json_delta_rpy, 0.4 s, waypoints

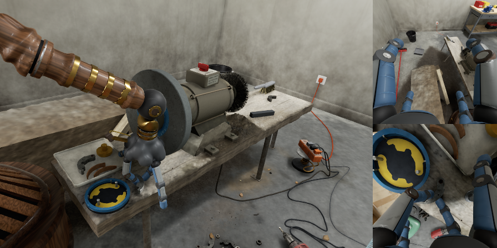R 241 -524 21, 3 13 -99, 87 -49 -4, 12, tips 0 -16 178, 131 0 170, 0 15 178, -127 0 171. L 641 196 726, 66 -56 -50, -13 -74 66, 195, tips 0 110 179, 110 0 179, 0 -110 179, -110 0 179. Base. Camera -314 -828 579, 84 25 -48, 33 -94 8

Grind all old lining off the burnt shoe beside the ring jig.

{"right": {"position": {"x": 1.9, "y": 0.7, "z": 2.0}, "rotation": {"roll": 0.5, "pitch": 0.6, "yaw": -0.1}, "grip": 0.00, "thumb": {"thumb_x": 0.0, "thumb_y": 6.0, "thumb_z": -3.0}, "index": {"index_x": -1.2, "index_y": 0.0, "index_z": 0.5}, "middle": {"middle_x": -1.0, "middle_y": -10.0, "middle_z": -5.0}, "ring": {"ring_x": 10.1, "ring_y": 0.0, "ring_z": 5.3}}, "left": {"position": {"x": 0.1, "y": -0.2, "z": 0.1}}, "base": {"forward": 0.1, "left": -0.2, "turn_left": 0.0}}
